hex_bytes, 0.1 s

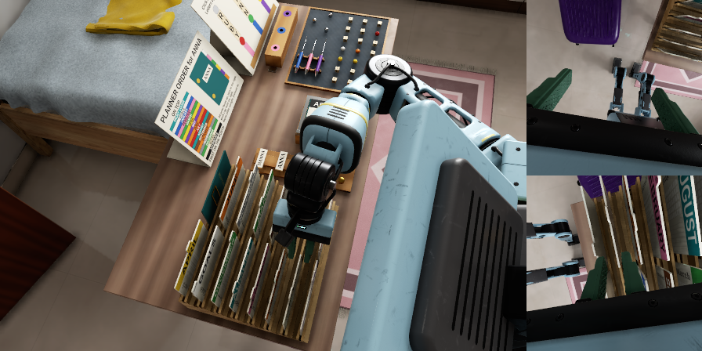R 0 862 245, -11 92 -38, -96 1 28, 22. L -34 648 -67, 0 100 0, 28 0 96, 110. Base. Camera 1036, -8 89 44, 100 9 0

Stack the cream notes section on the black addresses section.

7D580C85C800800800CDE800800800800800800000800800800
